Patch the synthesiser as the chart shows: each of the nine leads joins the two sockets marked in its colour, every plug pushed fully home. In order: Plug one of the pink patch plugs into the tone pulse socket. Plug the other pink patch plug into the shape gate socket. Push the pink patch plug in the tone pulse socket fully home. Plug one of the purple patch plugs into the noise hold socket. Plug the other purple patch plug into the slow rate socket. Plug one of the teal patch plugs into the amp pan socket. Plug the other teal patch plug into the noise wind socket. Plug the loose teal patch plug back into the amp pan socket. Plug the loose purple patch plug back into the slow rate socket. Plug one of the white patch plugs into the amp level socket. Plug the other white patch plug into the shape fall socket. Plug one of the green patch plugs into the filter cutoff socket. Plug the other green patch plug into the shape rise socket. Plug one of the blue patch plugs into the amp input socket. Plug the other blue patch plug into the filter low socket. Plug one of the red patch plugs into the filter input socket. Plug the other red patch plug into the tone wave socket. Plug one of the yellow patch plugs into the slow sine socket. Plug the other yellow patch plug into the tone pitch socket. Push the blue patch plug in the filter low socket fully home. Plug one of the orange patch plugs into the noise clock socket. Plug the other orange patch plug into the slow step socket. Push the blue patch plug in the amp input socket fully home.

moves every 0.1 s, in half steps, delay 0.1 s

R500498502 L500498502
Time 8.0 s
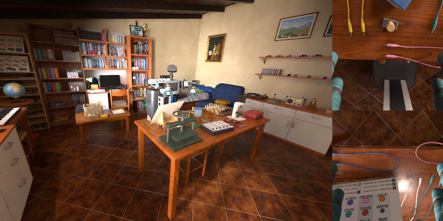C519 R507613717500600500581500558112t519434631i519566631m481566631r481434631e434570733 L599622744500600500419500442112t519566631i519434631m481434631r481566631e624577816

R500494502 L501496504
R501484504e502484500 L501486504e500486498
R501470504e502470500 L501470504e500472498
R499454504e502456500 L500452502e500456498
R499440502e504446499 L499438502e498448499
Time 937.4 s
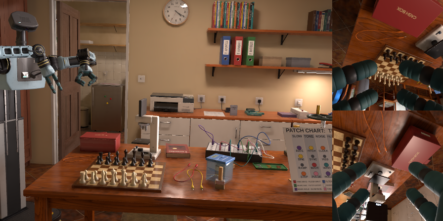C509 R351540685541590516464500593048t519468631i519532631m481532631r481468631e267498633 L375540748519590460591500542020t519518609i519482609m481482609r481518609e357500847

B506429540
B506428540
B506428541
B507427541
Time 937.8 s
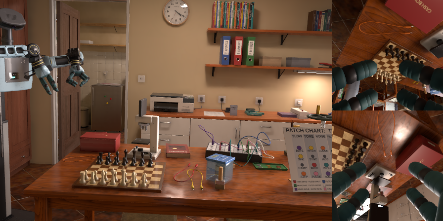C509 R350540666539590520453500589048t519468631i519532631m481532631r481468631e274498605 L367540732523590463585500553020t519518609i519482609m481482609r481518609e338500829

B507427541
B507426541
B506426542
B506427542
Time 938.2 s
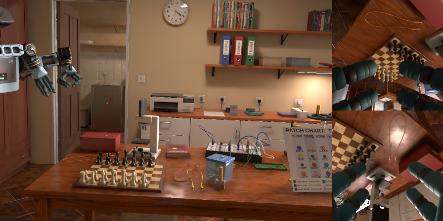C509 R353540648536590525443500582048t519468631i519532631m481532631r481468631e284498578 L361540715528590466578500563020t519518609i519482609m481482609r481518609e321500807

B506427541
B507427541
B507428541
B506429540
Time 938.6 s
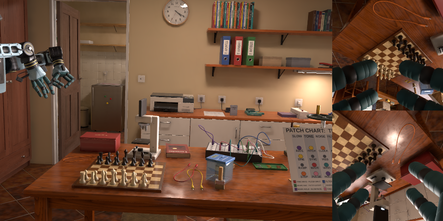C509 R357540630533590529433500574048t519468631i519532631m481532631r481468631e298498552 L357540698532590470569500572020t519518609i519482609m481482609r481518609e305500784

B506430539
B506431539
B506432538
B505433537
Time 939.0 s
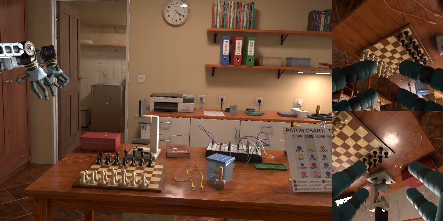C509 R363540613529590533425500566048t519468631i519532631m481532631r481468631e314498528 L356540680535590474561500580020t519518609i519482609m481482609r481518609e294500760

B505435537
B506437536
B506438535
B505440533
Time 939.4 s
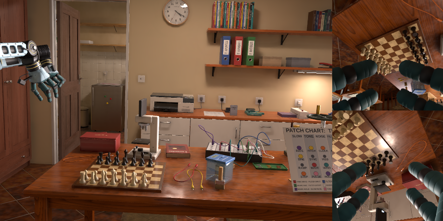C509 R371540598525590536418500558048t519468631i519532631m481532631r481468631e331498509 L356540664538590478552500586020t519518609i519482609m481482609r481518609e286500737

B504443532
B504445531
B504447530
B504449528
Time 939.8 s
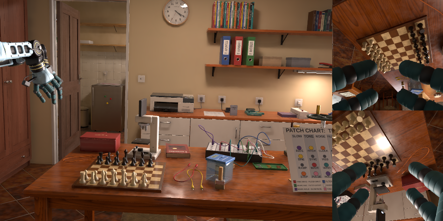C509 R379540586522590538413500550048t519468631i519532631m481532631r481468631e347498493 L358540650540590481543500590020t519518609i519482609m481482609r481518609e281500715

B504452527
B504455526
B503458524
B502461522
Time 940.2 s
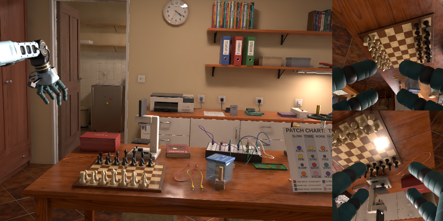C509 R387540576519590540410500543048t519468631i519532631m481532631r481468631e363498481 L360540639541590485536500593020t519518609i519482609m481482609r481518609e279500697

B502464520
B502466519
B502469517
B502473516
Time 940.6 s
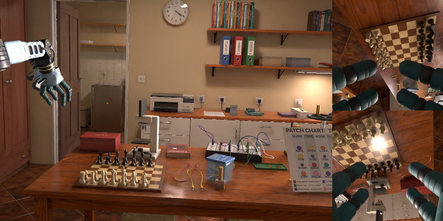C509 R392540569516590541407500537048t519468631i519532631m481532631r481468631e375498472 L362540630542590487530500595020t519518609i519482609m481482609r481518609e277500683

B502476514
B502479512
B501483509
B501487507
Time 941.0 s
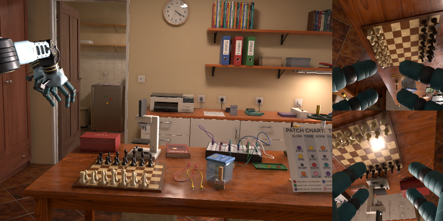C509 R397540565515590541406500534048t519468631i519532631m481532631r481468631e384498467 L364540625542590489527500596020t519518609i519482609m481482609r481518609e277500674

B500490506
B500493504
hold
hold
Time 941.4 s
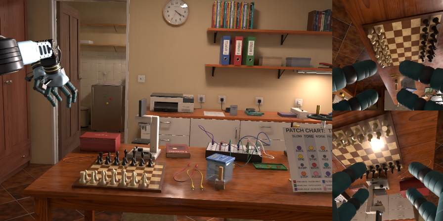C509 R398540564514590542405500532048t519468631i519532631m481532631r481468631e387498465 L365540623542590489525500597020t519518609i519482609m481482609r481518609e277500670

hold
B500499500
B501493500
B501483499
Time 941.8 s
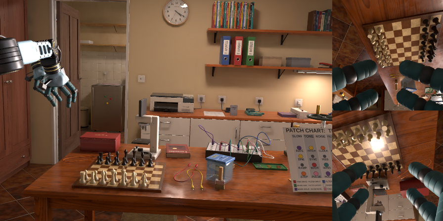C509 R398540564514590541405500532048t519468631i519532631m481532631r481468631e387498465 L365540623543590489525500597020t519518609i519482609m481482609r481518609e277500670

B502472499
B503461498
B504452498
B504445497
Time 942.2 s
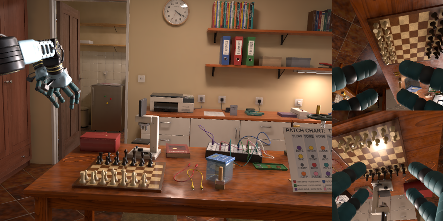C509 R405540552515590541405500533048t519468631i519532631m481532631r481468631e393498455 L372540612543590489526500597020t519518609i519482609m481482609r481518609e284500661

B505440497
B505437497
B505437497
B505439497
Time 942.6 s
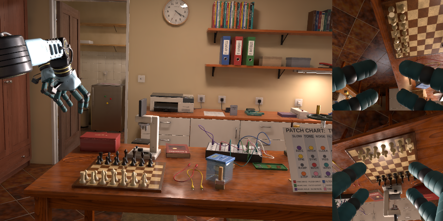C509 R420540530515590541406500533048t519468631i519532631m481532631r481468631e406498434 L387540589542590489527500596020t519518609i519482609m481482609r481518609e298500640

B505443497
B504449498
B503457498
B503466499
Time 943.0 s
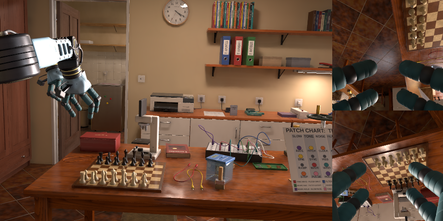C509 R433540508515590542406500534048t519468631i519532631m481532631r481468631e418498412 L401540568542590489527499596020t519518609i519482609m481482609r481518609e312500619

B502477499
B501489500
B502496501
B506497503
